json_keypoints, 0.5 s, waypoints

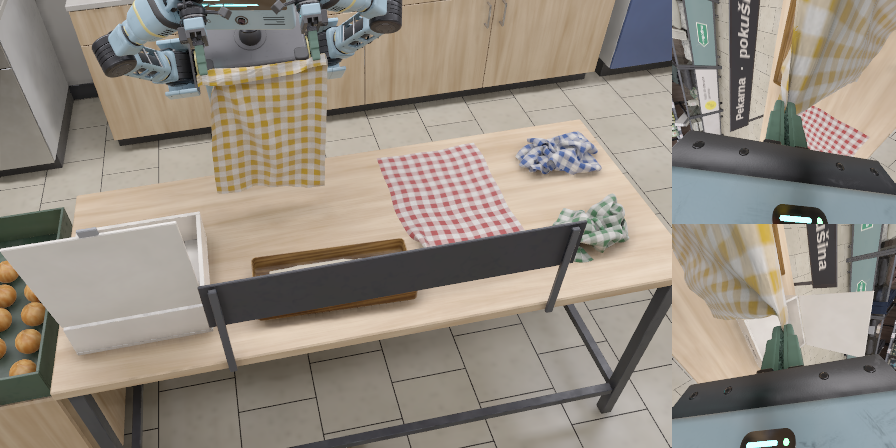R 499 -142 511, 67 1 -74, 74 0 67, 2. L 498 152 509, 67 0 -75, -75 0 -67, 2. Base. Camera 1965 -55 1386, -69 11 -71, 19 98 -3
{"right": {"points": [418.6, -142.9, 599.6, 490.8, -141.5, 503.1, 507.4, -141.5, 518.1]}, "left": {"points": [417.7, 152.7, 598.4, 489.3, 152.5, 501.4, 506.0, 152.5, 516.4]}, "base": [0.0, 0.0, 0.000]}

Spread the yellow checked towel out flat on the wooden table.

{"right": {"points": [417.9, -145.4, 599.4, 491.1, -144.1, 503.8, 505.9, -144.0, 517.2]}, "left": {"points": [416.9, 150.6, 598.4, 489.5, 150.9, 502.3, 504.4, 150.8, 515.7]}, "base": [3.3, 9.8, -0.001]}
